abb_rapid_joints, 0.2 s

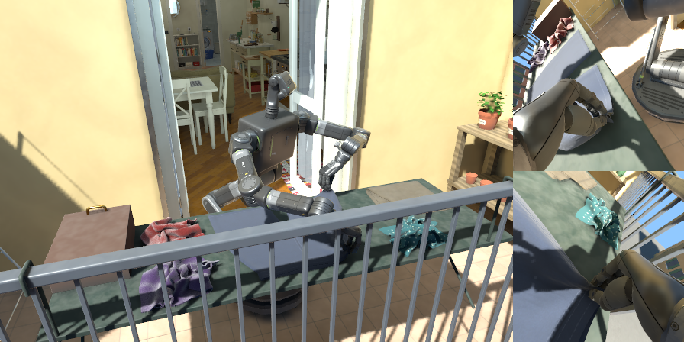R joints 83 38 -58 50 99 -70 -55, 679 -287 799, 5 6 -100, 53 84 8, 1, tips 16 34 124, 21 51 126, 3 49 126, -12 47 122, -28 49 110. L joints 83 33 -72 110 106 -79 -49, 376 31 822, 1 1 -100, 54 84 2, 1, tips 14 -40 124, 22 -54 126, 5 -57 125, -13 -50 122, -27 -51 110. Torso joints 167. Base. Camera 1211 -1289 1623, -64 65 -42, 73 69 -4
T_ROB_R: MoveAbsJ [83.0,37.9,-58.3,49.6,99.0,-70.0,-55.4], vmax, fine, tool0;
T_ROB_R: g_MoveTo 0.9;
T_ROB_R: Set_thumb [15.6,34.0,124.4];
T_ROB_R: Set_index [20.9,50.6,125.7];
T_ROB_R: Set_middle [2.5,49.2,125.5];
T_ROB_R: Set_ring [-12.5,46.7,122.1];
T_ROB_R: Set_little [-28.1,48.9,109.5];
T_ROB_L: MoveAbsJ [83.4,33.1,-71.8,109.8,106.1,-78.7,-49.1], vmax, fine, tool0;
T_ROB_L: g_MoveTo 1.0;
T_ROB_L: Set_thumb [14.2,-39.8,124.5];
T_ROB_L: Set_index [22.4,-54.4,125.7];
T_ROB_L: Set_middle [4.7,-57.1,125.5];
T_ROB_L: Set_ring [-12.7,-49.8,121.6];
T_ROB_L: Set_little [-27.1,-50.6,109.5];
Set_torso [167.1];
Set_base [0.0,0.0,0.0];

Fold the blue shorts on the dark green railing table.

T_ROB_R: MoveAbsJ [82.3,40.1,-56.2,51.8,101.1,-70.2,-55.8], vmax, fine, tool0;
T_ROB_R: g_MoveTo 0.0;
T_ROB_R: Set_thumb [19.5,70.2,107.4];
T_ROB_R: Set_index [18.6,28.6,115.1];
T_ROB_R: Set_middle [4.9,38.9,119.8];
T_ROB_R: Set_ring [-12.5,46.6,122.1];
T_ROB_R: Set_little [-28.0,48.8,109.5];
T_ROB_L: MoveAbsJ [87.4,31.0,-71.6,110.8,107.4,-79.8,-44.7], vmax, fine, tool0;
T_ROB_L: g_MoveTo 0.0;
T_ROB_L: Set_thumb [19.7,-75.7,105.2];
T_ROB_L: Set_index [19.2,-34.6,116.5];
T_ROB_L: Set_middle [4.9,-46.1,120.1];
T_ROB_L: Set_ring [-12.6,-48.9,121.2];
T_ROB_L: Set_little [-27.0,-50.7,109.5];
Set_base [0.1,0.1,0.0];
